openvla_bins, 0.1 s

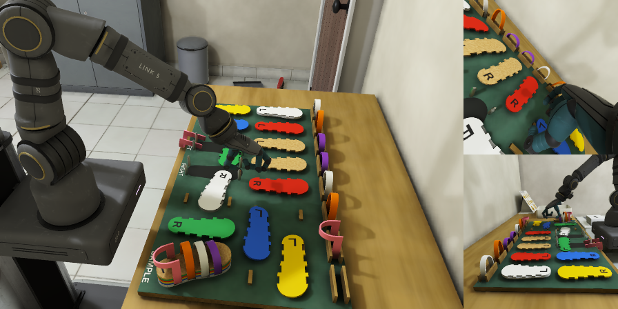R 34 40 859, -2 80 60, 99 8 -7, 29, tips 13 11 91, 13 69 91, 5 37 62. Base. Camera 650, 1 -79 -61

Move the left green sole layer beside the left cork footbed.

126 120 145 128 128 128 92 128 128 128 128 128 128 128 128 128 128 128 128
